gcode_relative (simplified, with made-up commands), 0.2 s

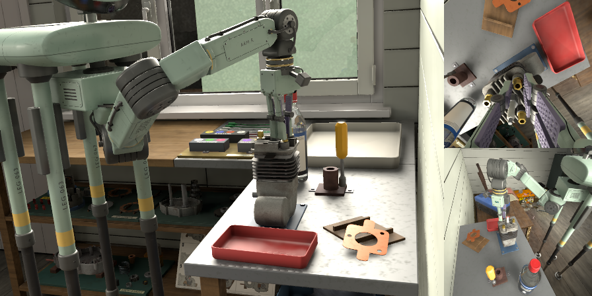R 582 199 235, 0 0 -100, -17 -99 0, 19. Base. Camera 1313 -813 536, -65 71 -26, 75 66 -8

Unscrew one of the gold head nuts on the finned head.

G91 G1 X-0.2 Y1.8 Z-0.4 A0.0 B0.1 C-23.9 S19.4
